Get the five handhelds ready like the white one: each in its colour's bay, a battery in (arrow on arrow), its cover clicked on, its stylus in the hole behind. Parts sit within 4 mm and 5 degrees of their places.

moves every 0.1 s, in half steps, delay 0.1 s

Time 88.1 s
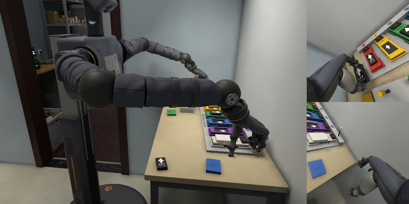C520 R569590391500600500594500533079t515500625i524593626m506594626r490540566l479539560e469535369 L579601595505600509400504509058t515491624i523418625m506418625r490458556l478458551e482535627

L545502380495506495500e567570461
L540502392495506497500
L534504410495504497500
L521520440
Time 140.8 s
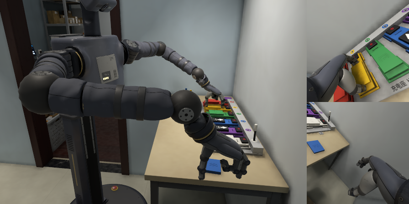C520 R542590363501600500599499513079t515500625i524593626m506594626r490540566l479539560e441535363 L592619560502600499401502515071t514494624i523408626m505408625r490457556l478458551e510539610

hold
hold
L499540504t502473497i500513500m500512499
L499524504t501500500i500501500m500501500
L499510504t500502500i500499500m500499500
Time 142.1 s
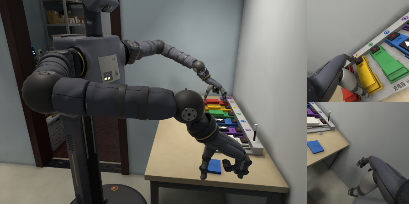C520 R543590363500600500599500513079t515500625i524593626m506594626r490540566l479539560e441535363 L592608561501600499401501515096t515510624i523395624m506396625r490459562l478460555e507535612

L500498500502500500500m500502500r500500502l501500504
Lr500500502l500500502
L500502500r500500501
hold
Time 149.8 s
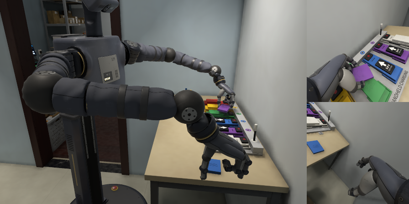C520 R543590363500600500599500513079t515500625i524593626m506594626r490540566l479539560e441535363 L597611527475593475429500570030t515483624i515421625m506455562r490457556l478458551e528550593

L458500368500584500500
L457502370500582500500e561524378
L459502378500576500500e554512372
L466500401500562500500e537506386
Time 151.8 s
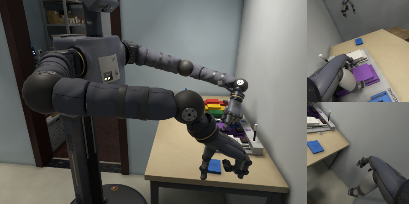C520 R543590363500600500599500513079t515500625i524593626m506594626r490540566l479539560e441535363 L583617486462592504511500599030t516483624i515422625m506455562r490457556l478458551e544560551

L498512500
L498510500
L500508502
hold
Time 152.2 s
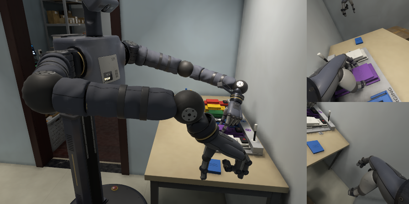C520 R543590363500600500599500513079t515500625i524593626m506594626r490540566l479539560e441535363 L583619486462592504511500599030t517483624i515422625m506455562r490457556l478458551e544560551

hold
L500504500t502466490i504537489
Lt501488498i501513498
L500502502t500501500i501499500
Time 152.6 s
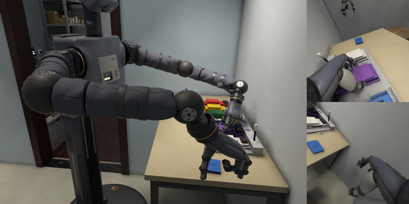C520 R543590363500600500599500513079t515500625i524593626m506594626r490540566l479539560e441535363 L583619486462592504511501599031t517484624i513422625m506455562r490457556l478458551e544560551

L500500502t500501500i502497500
L500492502t500502500i501497500
L498482500t500503500i500497500
L498472500t499512499i500489500m500501505r500500503l501502502
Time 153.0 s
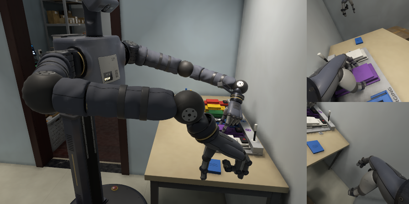C520 R543590363500600500599500513079t515500625i524593626m506594626r490540566l479539560e441535363 L583618486462592504511500599035t517487624i515418625m506455562r490457556l478458551e544559552

L500468500t499510500i500491501m500501506r500501504l501503503
L502478500t499506500i500497500m500499507r500502507l500502505
Lt499501500m500500506r500501504
Lm500500505r500499503l500501503
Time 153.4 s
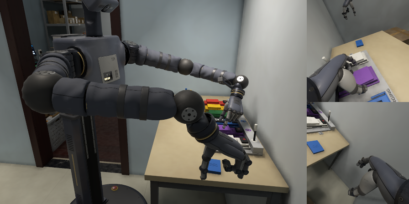C520 R543590363500600500599500513079t515500625i524593626m506594626r490540566l479539560e441535363 L583612486462592504511500599049t516496624i515409625m506456569r490459561l479461555e544558553

Lr500500502l501500502
Lm500500502r500500502l501500502
hold
L498500500t500494500i500506500r500501502l500500502
L498498500t500487500i500513500
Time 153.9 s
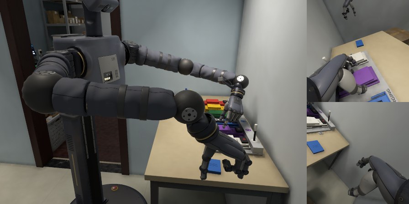C520 R543590363500600500599500513079t515500625i524593626m506594626r490540566l479539560e441535363 L583612486462592504511500599048t516496624i515411625m506456574r490459565l479461558e544558553

L500492500500500498500t500487500i500513500
L500484500499500496500t500488500i500512500
L498480500501500494500t500491500i500511500
L496486501499500480500t500492500i500511500e497482540
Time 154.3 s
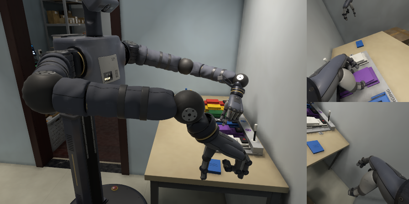C520 R543590363500600500599500513079t515500625i524593626m506594626r490540566l479539560e441535363 L583610486463593504511500599026t515482624i515426625m506456574r490460566l479461560e544557554

L492492500496500466500t500491500i500509500
L490496502494500458500t500491500i500504500
L490500502494500458500t500498499i500504499
L492500500495500470500t501485495i503518494m500500498r500500498l500499498
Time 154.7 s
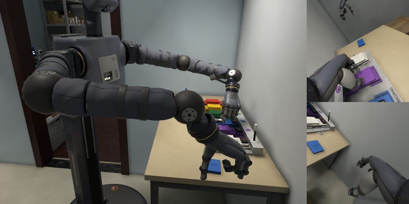C520 R543590363500600500599500513079t515500625i524593626m506594626r490540566l479539560e441535363 L582608486489599502511500599009t515470624i515437625m506456574r490460566l479461560e541553569

L496502499496500484500t500499500i500502500m499500500r500500499l501500500
L500502498499500494500t501488497i502509497m500500498r500500498l501500499
L500502500t499505503i498491503m500500501r500500501l500500501
Lt500498500i500501500m500501500l500499500
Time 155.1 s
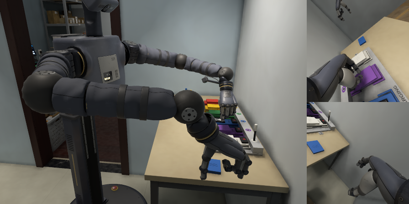C520 R543590363500600500599500513079t515500625i524593626m506594626r490540566l479539560e441535363 L582608486500600500511500599000t516464622i517446623m506456573r490460565l479461559e540553572

Lt499506502i498492502m500500501l500500501
Li499495501
hold
hold
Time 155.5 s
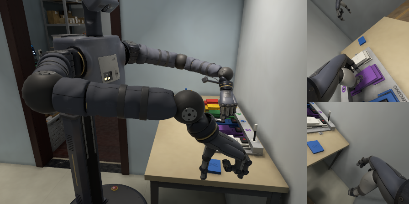C520 R543590363500600500599500513079t515500625i524593626m506594626r490540566l479539560e441535363 L582608486500600500511500599003t515466624i516441625m506456574r490460566l479461560e540553572

L500510500
L500520500
L502530500
L502534500
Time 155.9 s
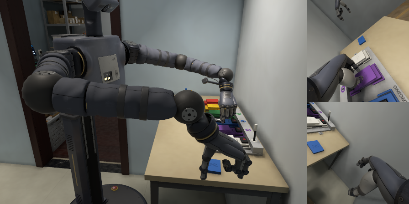C520 R543590363500600500599500513079t515500625i524593626m506594626r490540566l479539560e441535363 L582610486500600500511500599005t515468624i515439625m506456574r490460566l479461560e540554572

L500530500
L500524500
L500516500
L500512500
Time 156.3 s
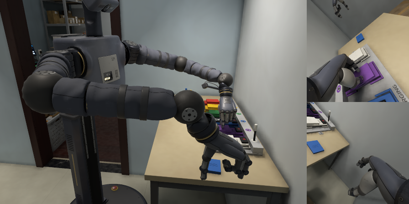C520 R543590363500600500599500513079t515500625i524593626m506594626r490540566l479539560e441535363 L582616486500600500511500599005t515468624i516439625m506456574r490460566l479461560e540557570

L500514500502502500500
L500514500502504500500
L500514502500506500500i500499501
L501514504500508500500
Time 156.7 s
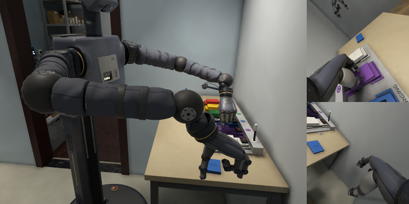C520 R543590363500600500599500513079t515500625i524593626m506594626r490540566l479539560e441535363 L582616486501600500512500599005t515468624i516440625m506456574r490460566l479461560e540557570

Li500498501
L501514504502504501500
Lt498500500
Li499498500
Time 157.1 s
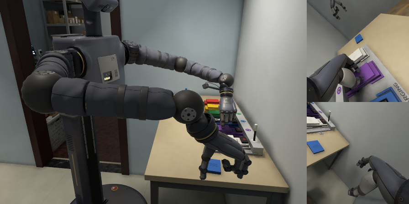C520 R543590363500600500599500513079t515500625i524593626m506594626r490540566l479539560e441535363 L582616486500600500517500599005t516468624i516439626m506456574r490460566l479461560e540557569

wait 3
L500516502
L500518502t498500501i499498501
L500524502
L501528504i499497501
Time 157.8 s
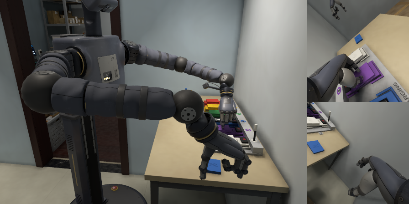C520 R543590364500600500599500513079t515500625i524593626m506594626r490540566l479539560e441535363 L582616486501600500517500599005t515467625i515440625m506456574r490460566l479461560e540557569

L501532504t498501500
L501536504
hold
hold
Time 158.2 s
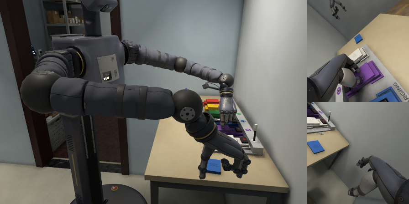C520 R543590364500600500599500513079t515500625i524593626m506594626r490540566l479539560e441535363 L582616486501600499517500599005t515467625i515440625m506456574r490460566l479461560e540558569

L501526504t498504500i499493501
L501516504t498514500i499483500e500496502
L501508504t497526499i499471499
L500500502t498538497i500460497
L498490500t500536497i501456494
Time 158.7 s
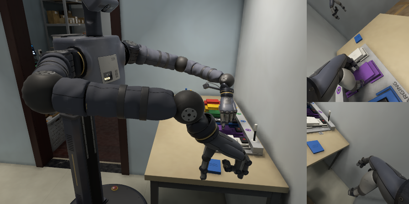C520 R543590363500600500599500513079t515500625i524593626m506594626r490540566l479539560e441535363 L583616486500600500517500599043t513492624i515412625m506456574r490460566l479461560e540557569

L498476499t502521499i501481499
L500464500t502506501i500498501
L500462502i499507503
L500476500
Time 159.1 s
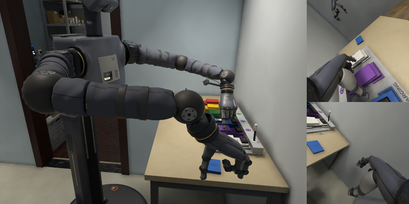C520 R543590363500600500599500513079t515500625i524593626m506594626r490540566l479539560e441535363 L583610486500600500517500599072t515512623i515393623m506456574r490460566l479461560e540555570

L500492500i500502501
hold
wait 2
Lm500500501
Li502500500m499500512
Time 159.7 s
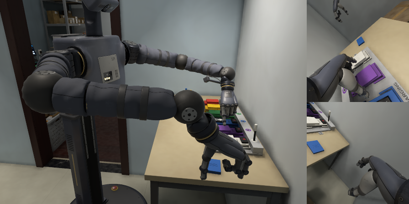C520 R543590363500600500599500513079t515500625i524593626m506594626r490540566l479539560e441535363 L583608486500600500517500599069t515510624i515396624m506456574r490460566l479461560e541553570

Lt500501500i506499500m499489533
Lt500502500i507498500m499459546
Li506496499m501446536
Lm501453515
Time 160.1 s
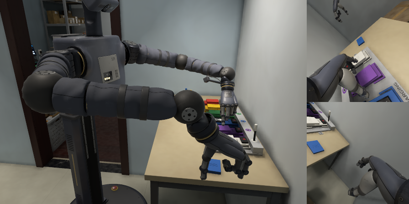C520 R543590363500600500599500513079t515500625i524593626m506594626r490540566l479539560e441535363 L583608486500600500517500599083t515511623i522397625m505431619r490460566l479461560e541553570

Lt500501500m501474501
hold
hold
hold
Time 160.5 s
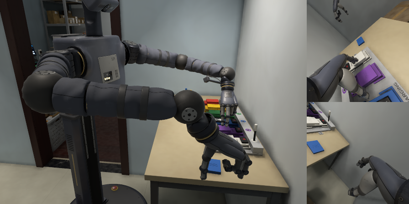C520 R543590363500600500599500513079t515500625i524593626m506594626r490540566l479539560e441535363 L583608486500600500517500599096t515513623i524395625m506394625r490460566l479461560e541553570

L497502495t500497501i500502501m500502501
L492502485498502500500t500491503i500505502m500505501r500500499l500500498
L483502465t500497501i500502501m500502500r500499500l500500499
L474500442500502500500t500501500i500499500r500500501l501500500
L465500414500504498500r500500501l500500501e517500449
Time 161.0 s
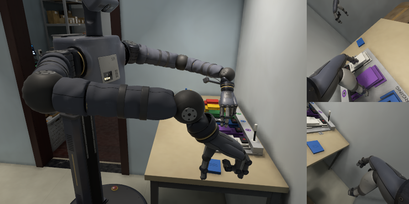C520 R543590364500600500599500513079t515500625i524593626m506594626r490540566l479539560e441535363 L580608481500600500518500598095t515507624i524399626m506397626r490459566l479461559e542554566

L456502393500504498500l500500501e521496431
L451502382500504500500
L449500381500504500500
L451500380500504500500
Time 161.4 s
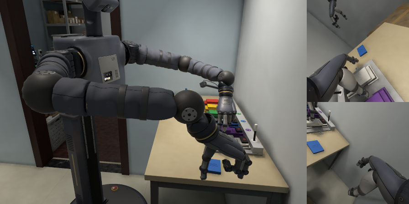C520 R543590363500600500599500513079t515500625i524593626m506594626r490540566l479539560e441535363 L572608460500600500521500598096t515510624i524398626m506396625r490460566l478461560e545554554

L451500380500504500500
L453502390500504498500e496500404
L459502405498504499500e493494417
L471508431
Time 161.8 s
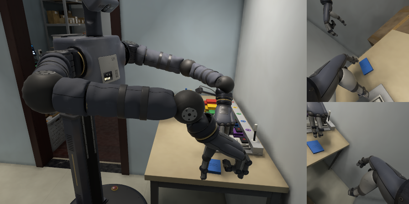C520 R543590363500600500599500513079t515500625i524593626m506594626r490540566l479539560e441535363 L561608434500600500524500597096t515510624i524398626m506396625r490460566l478461560e545555532

L481520455
L491540480
L497554495
L500546500
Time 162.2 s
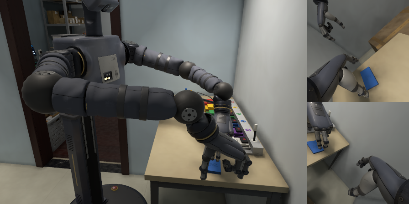C520 R543590363500600500599500513079t515500625i524593626m506594626r490540566l479539560e441535363 L556612423500600500525500597096t515510624i524398626m506396625r490460566l478461560e543557522

L500528500
L500512500
hold
hold
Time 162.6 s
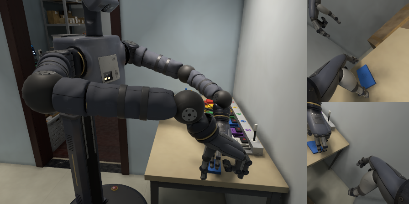C520 R543590363500600500599500513079t515500625i524593626m506594626r490540566l479539560e441535363 L556619423500600499525501597096t515510624i524398626m506396625r490460566l478461560e542561521

L500502502
hold
hold
L500510500t500493501i500503500m500505500
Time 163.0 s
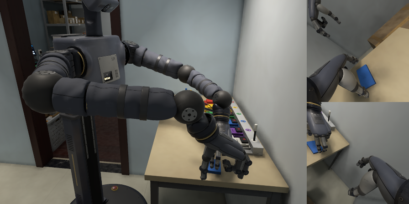C520 R543590363500600500599500513079t515500625i524593626m506594626r490540566l479539560e441535363 L556619423500600499525501597096t515510624i524398626m506396625r490460566l478461560e542561521

L500520500i500503500
L500530500502500500500t500494500i500501499m500505500
L502534501t500496500m500505500
L500532502t500496500m500505500
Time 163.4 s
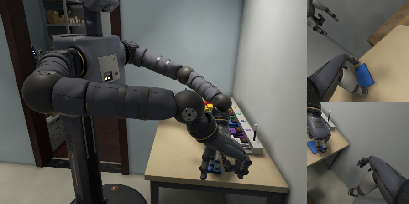C520 R543590363500600500599500513079t515500625i524593626m506594626r490540566l479539560e441535363 L557624423500600500525500597083t515502625i523405627m506403625r490460566l478461560e540564520

L500524500t500496500i500494498m500505500
L500514500t500496500i501491498m500505500
Lt500496500m500505500
Lt500493500i500498499r500500499
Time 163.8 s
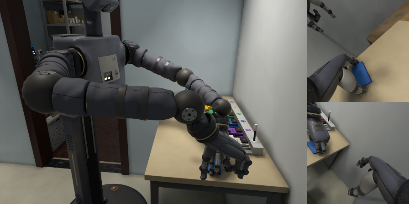C520 R543590363500600500599500513079t515500625i524593626m506594626r490540566l479539560e441535363 L557627423500600500525500597080t515498624i524399626m506408625r490460566l478461560e540565519

Lt501474499i499510502m500512499r500500497l500500498
Lt502457493i499519503m500521497l501500497
L500502500t502453491i499518502m500525496r500500497
Lt503452489i499518501m500527495r500500497l501499497
